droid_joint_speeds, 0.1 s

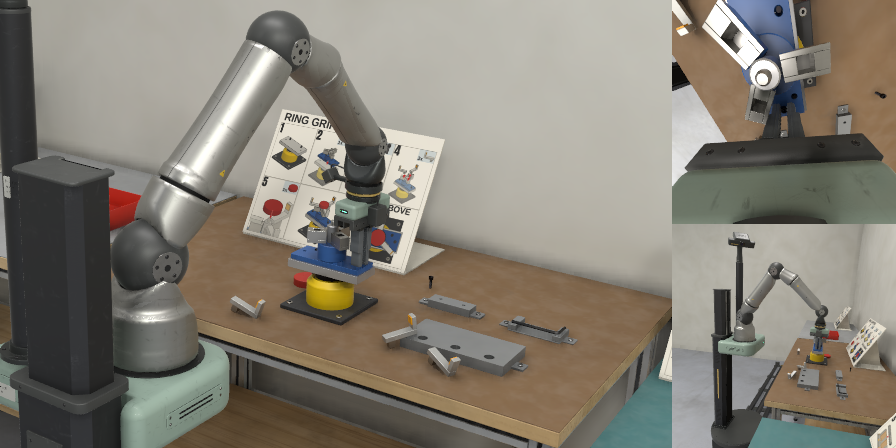R joints 19 32 16 102 -11 47 98, 552 -61 963, 0 0 -100, 99 -10 0, 9. Torso joints 551. Base. Camera -1107 -1050 1691, 80 50 -32, 55 -84 4

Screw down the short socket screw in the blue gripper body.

[0.15, 0.02, 0.20, 0.00, -0.13, 0.03, -0.70, 0.83, 0.000, 0.000, 0.000, 0.00]
